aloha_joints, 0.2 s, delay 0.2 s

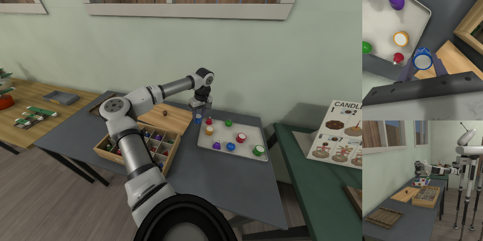R joints -44 100 86 98 80 93 95, 754 -52 131, 0 1 -100, -50 87 1, 44. Torso joints 627. Base. Camera 252 6 582, 71 5 -70, 8 -100 0
[-0.765, 1.739, 1.494, 1.712, 1.396, 1.631, 1.660, 0.40, 0.627, 0.000, 0.000, 0.000]

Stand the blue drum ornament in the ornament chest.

[-0.996, 1.726, 1.474, 1.781, 1.401, 1.641, 1.830, 0.38, 0.627, 0.000, 0.000, 0.000]
